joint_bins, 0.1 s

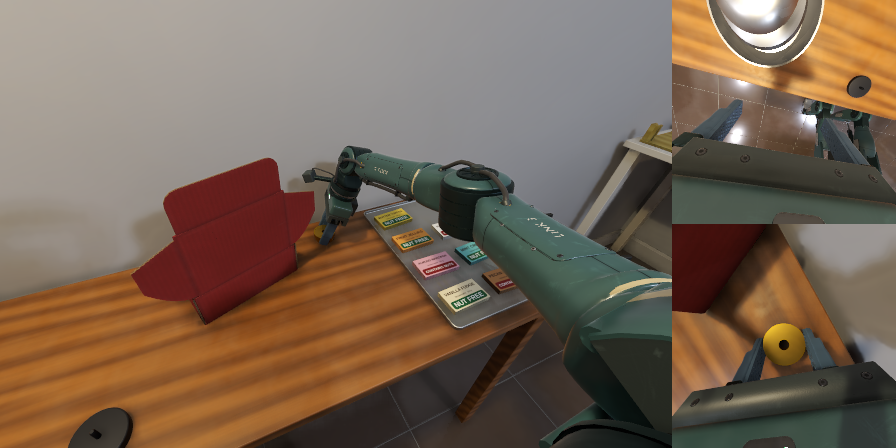R joints 77 24 -90 32 -72 67 -68, 651 -245 19, 13 34 -93, 94 -34 0, 52. L joints 44 87 -18 106 95 -115 19, 342 471 269, 0 0 -100, 0 -100 0, 110. Torso joints 335. Base. Head -24 39. Camera 108 -35 514, 71 -32 -63, -41 -91 0

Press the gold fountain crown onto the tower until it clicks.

130 129 128 129 128 129 129 98 128 128 128 128 128 128 128 255 128 128 128 128 128 128
